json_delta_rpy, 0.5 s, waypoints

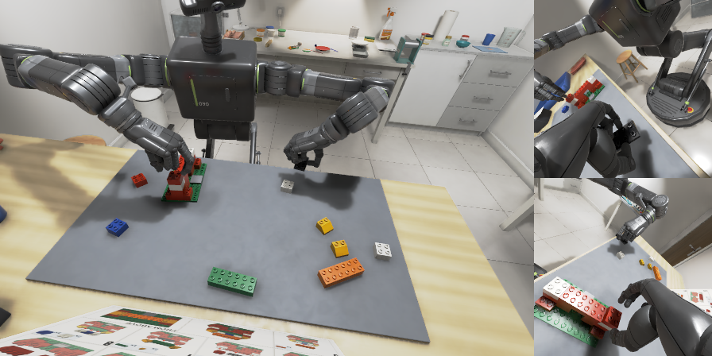R 498 -43 118, 0 0 -100, 1 100 0, 45, tips 15 17 124, 24 77 126, 7 77 125, -10 41 63, -22 40 57. L 401 293 68, 0 0 -100, 32 95 0, 16, tips 17 -25 107, 17 -67 108, 6 -45 63, -10 -42 56, -22 -42 51. Base. Camera 964 172 525, -74 3 -68, -1 100 5

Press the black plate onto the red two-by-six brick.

{"right": {"position": {"x": -18.3, "y": -106.4, "z": 8.5}, "rotation": {"roll": 0.3, "pitch": 0.2, "yaw": -26.5}, "grip": 0.46, "thumb": {"thumb_x": 0.1, "thumb_y": -0.1, "thumb_z": 0.0}, "index": {"index_x": 0.0, "index_y": -0.1, "index_z": 0.0}, "middle": {"middle_x": 0.0, "middle_y": -0.1, "middle_z": 0.0}, "ring": {"ring_x": 0.1, "ring_y": -1.1, "ring_z": 2.4}, "little": {"little_x": 0.3, "little_y": -0.2, "little_z": 1.4}}, "left": {"position": {"x": 15.4, "y": -152.6, "z": 32.5}, "rotation": {"roll": -0.3, "pitch": 0.3, "yaw": 8.8}, "grip": 0.01, "thumb": {"thumb_x": -0.1, "thumb_y": -5.6, "thumb_z": -1.6}, "index": {"index_x": 1.1, "index_y": 7.1, "index_z": -2.6}, "middle": {"middle_x": 0.0, "middle_y": 0.3, "middle_z": 0.4}, "ring": {"ring_x": -0.2, "ring_y": -0.2, "ring_z": -0.1}, "little": {"little_x": 0.4, "little_y": 0.0, "little_z": -0.2}}}
